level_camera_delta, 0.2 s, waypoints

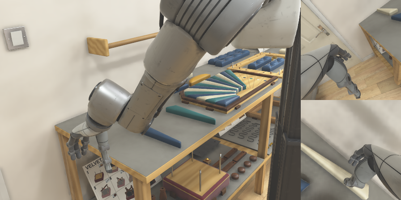R 146 512 1734, 0 100 0, -80 0 60, 48, tips 13 19 134, 25 83 135, 7 83 135, -11 84 131. L -179 429 650, 0 100 0, 78 0 -63, 104, tips 9 10 133, 25 -112 135, 6 -113 135, -11 -113 131. Base. Camera 1403, -2 38 93, 100 7 0

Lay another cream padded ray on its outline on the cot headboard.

R500503500500500500499t500501500i500500500m500499500r500499500 L500500500
